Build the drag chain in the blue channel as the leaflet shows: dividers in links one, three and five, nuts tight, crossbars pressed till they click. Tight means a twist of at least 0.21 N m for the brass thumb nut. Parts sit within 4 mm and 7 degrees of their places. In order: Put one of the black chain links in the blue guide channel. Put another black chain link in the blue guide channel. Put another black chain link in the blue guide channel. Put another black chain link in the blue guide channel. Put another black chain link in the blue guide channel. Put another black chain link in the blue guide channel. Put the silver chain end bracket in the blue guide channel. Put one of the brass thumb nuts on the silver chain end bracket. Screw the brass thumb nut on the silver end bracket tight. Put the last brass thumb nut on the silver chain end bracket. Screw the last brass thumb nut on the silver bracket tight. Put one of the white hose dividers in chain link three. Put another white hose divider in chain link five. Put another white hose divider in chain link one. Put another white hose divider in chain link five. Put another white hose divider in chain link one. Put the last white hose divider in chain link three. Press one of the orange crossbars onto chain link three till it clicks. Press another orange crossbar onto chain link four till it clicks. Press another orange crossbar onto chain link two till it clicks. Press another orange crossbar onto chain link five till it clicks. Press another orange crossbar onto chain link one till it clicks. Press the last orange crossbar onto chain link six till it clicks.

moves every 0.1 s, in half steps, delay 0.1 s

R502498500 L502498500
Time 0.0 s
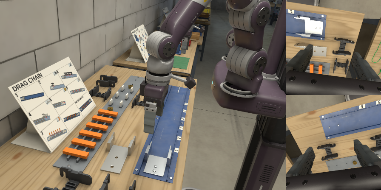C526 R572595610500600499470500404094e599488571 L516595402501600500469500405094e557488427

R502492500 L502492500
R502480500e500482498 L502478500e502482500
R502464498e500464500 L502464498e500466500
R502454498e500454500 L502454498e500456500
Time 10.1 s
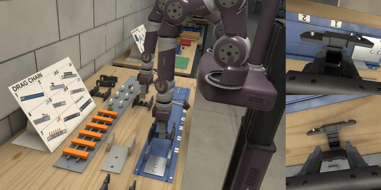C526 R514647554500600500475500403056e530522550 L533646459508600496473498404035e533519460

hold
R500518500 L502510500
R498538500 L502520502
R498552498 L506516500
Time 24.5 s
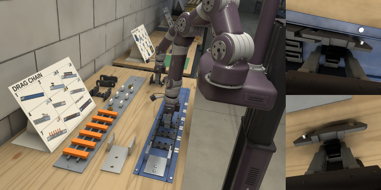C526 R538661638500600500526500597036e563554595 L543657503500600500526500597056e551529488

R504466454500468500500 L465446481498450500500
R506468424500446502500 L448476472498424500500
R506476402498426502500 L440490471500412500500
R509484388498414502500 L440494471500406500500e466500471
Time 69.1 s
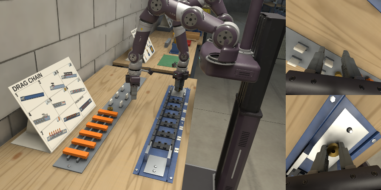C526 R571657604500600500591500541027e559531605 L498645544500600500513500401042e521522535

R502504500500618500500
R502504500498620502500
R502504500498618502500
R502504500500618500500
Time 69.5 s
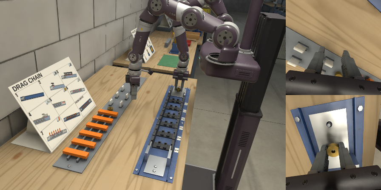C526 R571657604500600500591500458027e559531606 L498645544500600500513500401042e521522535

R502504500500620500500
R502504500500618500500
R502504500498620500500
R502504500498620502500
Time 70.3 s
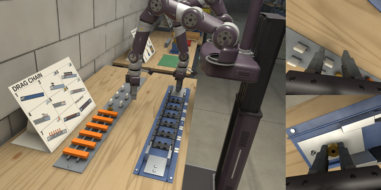C526 R571657604500600500444500417027e560531605 L498645544500600500513500401042e522522535

R502502500500618500500
R502502500498618500500
R502502500498618502500
R502502500500620500500
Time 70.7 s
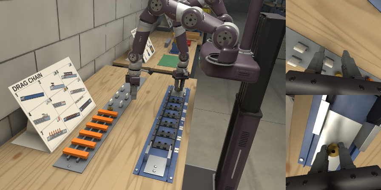C526 R571657604500600500401500489027e559531605 L498645544500600500513500401042e522522535

R502502500500620500500
R502502500500620502500
R502502500500620502500
R502502500500618502500
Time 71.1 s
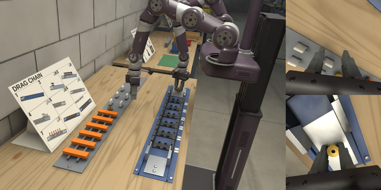C526 R571657604500600500427500569027e559531605 L498645544500600500513500401042e522522535

R502502500500610502500
R502502500500570502500
R502502500500528500500
hold
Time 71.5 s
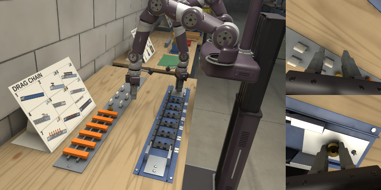C526 R571657604500600500482500598027e559531605 L498645544500600500513500401042e522522535

hold
R502502500500500500514
hold
hold
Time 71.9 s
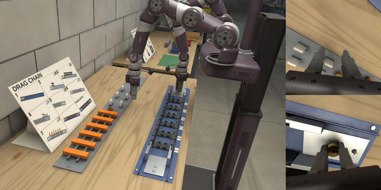C526 R571658604500600500482500598041e559532605 L498645544500600500513500401042e522522535

hold
R502498500500494500500
R502498498500454500500
R502498498500410500500
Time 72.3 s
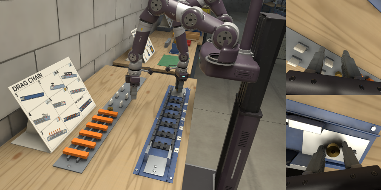C526 R571658604500600500470500595041e559532605 L498645544500600500513500401042e522522535

R502500500500388500500
R502500500500384500500
R500498500500386500500
R500498500502386500500
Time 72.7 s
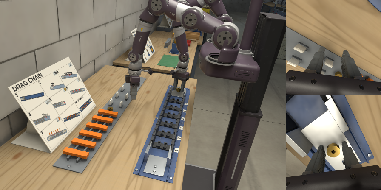C526 R571658604500600500409500542041e559532606 L498645544500600500513500401042e522522535

R502498500502384502500
R502500498500384500500
R502500498500386500500
R502498500500388500500
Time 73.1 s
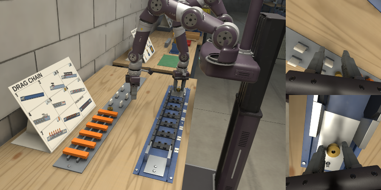C526 R571658604500600500409500460041e559532606 L498645544500600500513500401042e522522535

R502498500502386500500
R502498500502386500500e506498496
R502498498502384500500
R502498498500386500500
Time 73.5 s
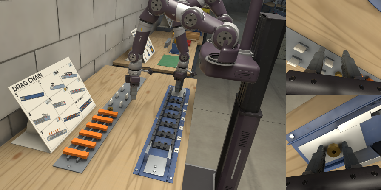C526 R571658604499600500470500405041e560532606 L498645544500600500513500401042e522522535

R500500500502386500500
R500500500502386500500
R502498500502386500500
R502498500502388500500
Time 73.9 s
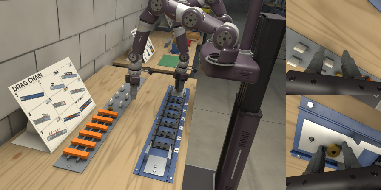C526 R571658604499600500551500414041e560532606 L498645544500600500513500401042e522522535

R502500500502386500500
R502500498502384500500
R502498498502386500500
R502498500502386500500
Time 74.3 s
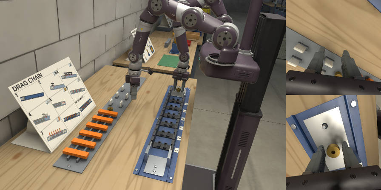C526 R571658604500600500598501481041e559532605 L498645544500600500513500401042e522522535

R500498500502386500500
R502498500500386500500
R502500498500386500500
R502500500502392500500
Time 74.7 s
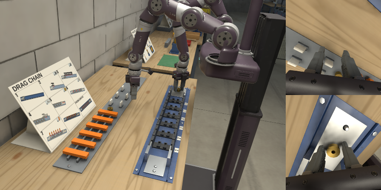C526 R571658604500600500579500561041e559532606 L498645544500600500513500401042e522522535

R502498500502432500500
hold
hold
hold
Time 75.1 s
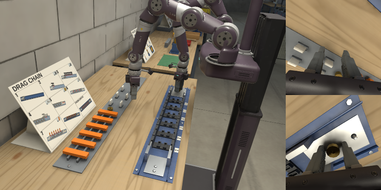C526 R571658604500600500557500582041e559532606 L498645544500600500513500401042e522522535

R502500498500500500460
hold
hold
R502498500
R502498500500526500500
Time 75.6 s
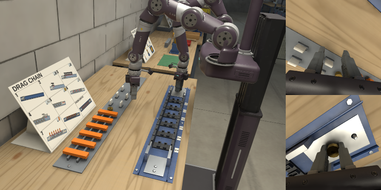C526 R571658604500600500557500582027e559532605 L498645544500600500513500401042e522522535

R502498500500572500500
R502498500500602500500
R502498500498614500500
R502498500498616500500
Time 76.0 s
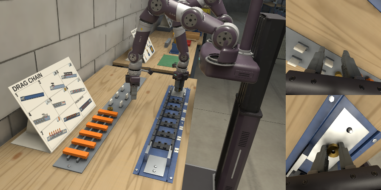C526 R571658604500600500592500540027e559532605 L498645544500600500513500401042e522522535

R502498500500614500500
R502498500500614500500
R502498500500616502500
R502498500500616502500
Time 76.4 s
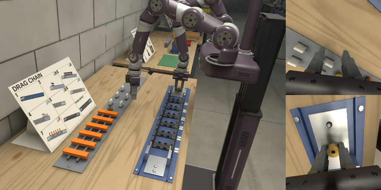C526 R571658604500600500591500458027e559532605 L498645544500600500513500401042e522522535

R502498500498614502500
R502498500498616502500
R502498500500616500500
R502498500500616500500
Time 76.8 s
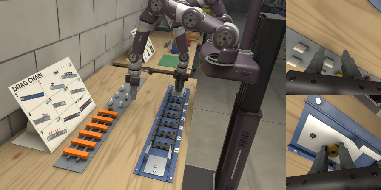C526 R571658604500600500528500404027e559532605 L498645544500600500513500401042e522522535

R502498500498616500500
R502498500498614500500
R502498500498614502500e508498501 Le498502500
R502498500498614502500
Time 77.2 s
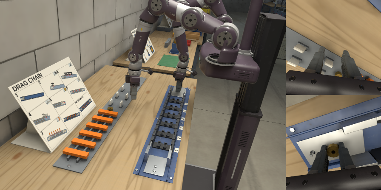C526 R571658604500600500447500415027e559532605 L498645544500600500513500401042e522522535

R502498500498616502500
R502498500498616502500
R502498500498616502500
R502498500500616502500
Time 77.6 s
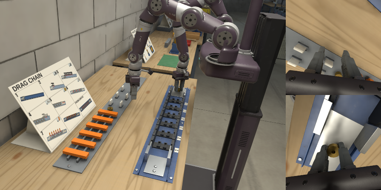C526 R571658604500600500401500484027e559532605 L498645544500600500513500401042e522522535

R502496500500616500500
R502496500500616502500
R502496500500616502500
R502496500500616500500
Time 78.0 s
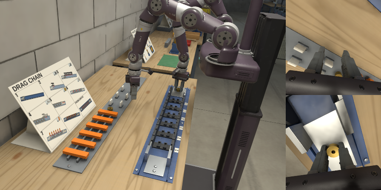C526 R571658604500600500423500564027e559532605 L498645544500600500513500401042e522522535

R502496500500614500500
R502496500500590502500
R502496500500546502500
hold
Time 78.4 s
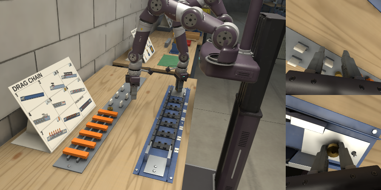C526 R571658604500600500484500599027e559532605 L498645544500600500513500401042e522522535

hold
R502496500500500500514
hold
hold
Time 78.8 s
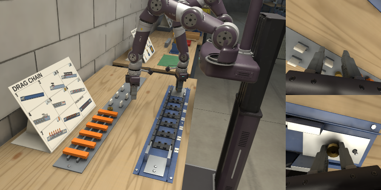C526 R571658604500600500486500599041e559532605 L498645544500600500513500401042e522522535

hold
R500500500500492500500
R500500500500452500500
R502498498500410500500
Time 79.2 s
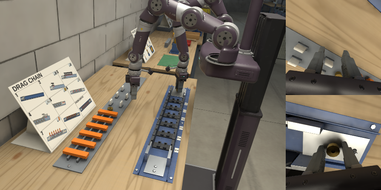C526 R571658604500600500480500598041e559532606 L498645544500600500513500401042e522522535

R502498498500390500500
R502498500500386500500
R502498500502386500500
R502498500502384502500
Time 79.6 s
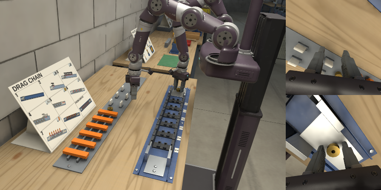C526 R571658604500600500415500553041e559532605 L498645544500600500513500401042e522522535

R502500498500386500500
R502500498500386500500
R502498500500386500500
R502498500502386500500
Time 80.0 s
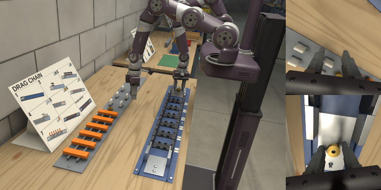C526 R571658604499600500404499472041e559532606 L498645544500600500513500401042e522522535

R502498500502386500500
R502498500502386500500
R502498500500384500500
R502500498500384498500
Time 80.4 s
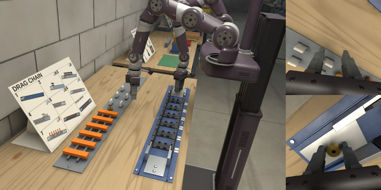C526 R571658604499600500457500410041e559532606 L498645544500600500513500401042e522522535

R502500498502386500500
R500498500502386500500
R500498500502386500500
R502498500502386500500
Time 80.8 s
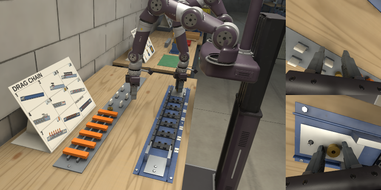C526 R571658604500600500540500408041e559532606 L498645544500600500513500401042e522522535

R502498500502386500500e506500498 Le498502500
R502498500502384500500
R502500498500384500500
R502500498500386500500
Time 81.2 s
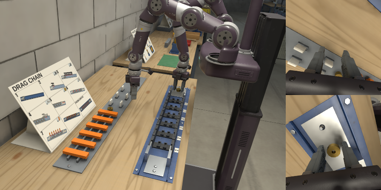C526 R571658604500600500595500469041e559532606 L498645544500600500513500401042e521522535

R500498500502386500500
R500498500502386500500
R502498498502386500500
R502498498500394500500
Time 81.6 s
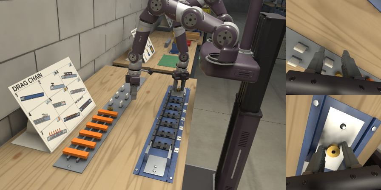C526 R571658604500600500586500550041e559532605 L498645544500600500513500401042e522522535

R502498500500432500500
hold
hold
hold
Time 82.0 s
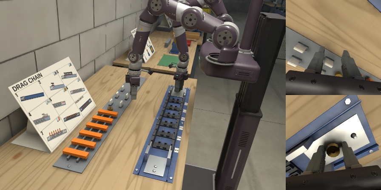C526 R571658604500600500560500580041e559532606 L498645544500600500513500401042e522522535

R502500498500500502460
hold
R502498500500500500500
hold
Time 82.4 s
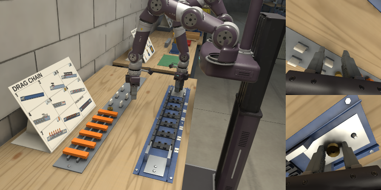C526 R571658604500600500559500580041e559532606 L498645544500600500513500401042e522522535

hold
hold
hold
hold
R502500500500526500500
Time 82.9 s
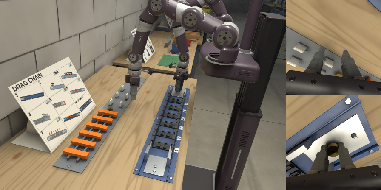C526 R571658604500600500559500580027e559532606 L498645544500600500513500401042e522522535

R502500500500570500500
R502500500500602500500
R502498500498614500500
R502498500498614500500
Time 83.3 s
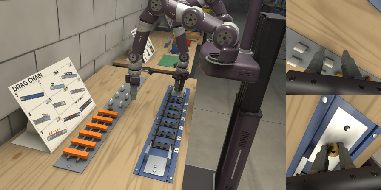C526 R571658604500600500596500528027e559532605 L498645544500600500513500401042e521522535

R502498500498614500500
R502498500500616500500
R502498500500616500500
R502498500498616500500
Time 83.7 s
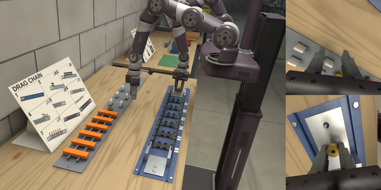C526 R571658604500600500585500447027e559532605 L498645544500600500513500401042e522522535

R502498500498614502500
R502498500500614502500e506498500
R502498500500616500500
R502498500498616500500
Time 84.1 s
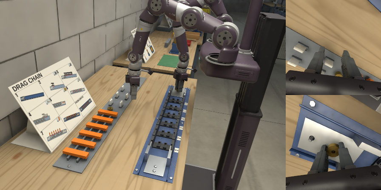C526 R571658604500600500516500401027e559532605 L498645544500600500513500401042e522522535

R502498500498614500500
R502498500498614500500
R502498500498614500500
R502498500498616500500
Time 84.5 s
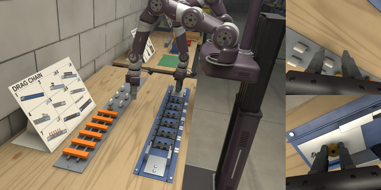C526 R571658604500600500437500422027e559532605 L498645544500600500513500401042e522522535

R502498500498614502500
R502498500500614502500
R502498500500614502500
R502498500500616502500
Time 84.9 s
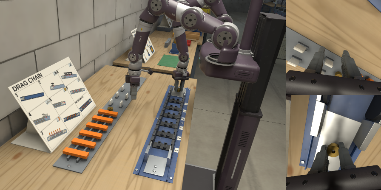C526 R571658604500600500400500496027e559532605 L498645544500600500513500401042e522522535

R502498500500614502500
R502498500500614502500
R502498500500614502500
R502498500500614502500
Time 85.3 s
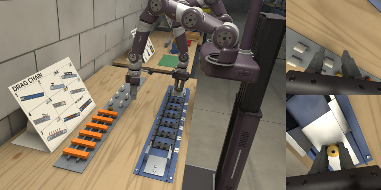C526 R571658604500600500430500572027e559532605 L498645544500600500513500401042e522522535

R502498500500616502500
R502498500500590502500
R502498500500544502500
hold
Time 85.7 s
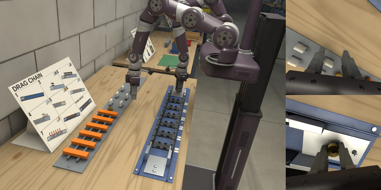C526 R571658604500600500485500599027e559532605 L498645544500600500513500401042e522522535

hold
hold
R502496500500500500514
hold
hold
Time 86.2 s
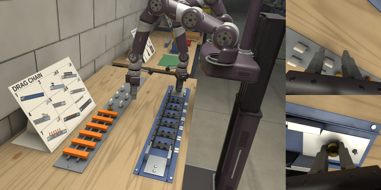C526 R571658604500600500485500599041e559532605 L498645544500600500513500401042e522522535

hold
R502500500500474502500
R502500500500430500500
R502500498500398500500e506500498 Le498502500
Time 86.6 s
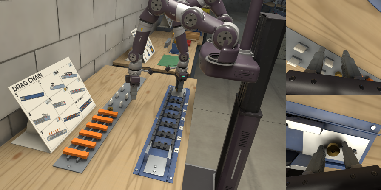C526 R571658604500600500472500596041e559532606 L498645544500600500513500401042e522522535

R500498498502386500500
R500498500502384500500
R502498500500386500500
R502498500500384500500
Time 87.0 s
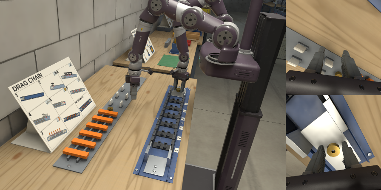C526 R571658604500600501410500544041e560532605 L498645544500600500513500401042e522522535

R502498500500384500500
R502500498500386500500
R502500498502386500500
R502498500502384500500
